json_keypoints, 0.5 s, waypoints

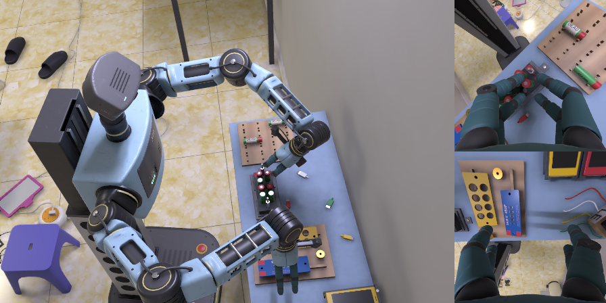R 502 -248 154, 0 0 -100, 19 -98 0, 112, tips 19 -66 131, 19 66 131, -19 66 131, -19 -66 131. L 452 104 104, -54 10 -84, 50 83 -22, 17, tips 19 16 131, 19 -16 131, -19 -15 130, -19 15 131. Base. Camera 531 -814 1411, -14 59 -80, 99 11 -9
{"right": {"points": [502.4, -248.1, 274.1, 490.1, -183.2, 154.2, 514.7, -312.5, 153.9], "thumb": [18.6, -65.9, 131.1], "index": [18.6, 65.7, 131.2], "middle": [-18.6, 65.7, 131.2], "ring": [-18.6, -65.7, 131.2]}, "left": {"points": [516.8, 92.2, 204.1, 461.5, 119.6, 99.5, 443.1, 89.0, 107.6], "thumb": [18.9, 16.4, 131.0], "index": [18.6, -16.4, 131.1], "middle": [-18.6, -15.2, 130.4], "ring": [-18.6, 15.3, 130.6]}, "base": [0.0, 0.0, 0.000]}

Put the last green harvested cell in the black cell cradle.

{"right": {"points": [502.4, -248.0, 274.1, 490.1, -183.0, 154.3, 514.8, -312.4, 154.0], "thumb": [18.6, -65.8, 131.2]}, "left": {"points": [493.2, 107.5, 220.7, 468.9, 137.8, 105.7, 435.2, 127.4, 115.9], "thumb": [18.5, 16.5, 131.0], "index": [18.6, -16.7, 131.0], "middle": [-18.6, -16.3, 131.4], "ring": [-18.6, 16.0, 130.5]}, "base": [0.0, 0.1, 0.000]}
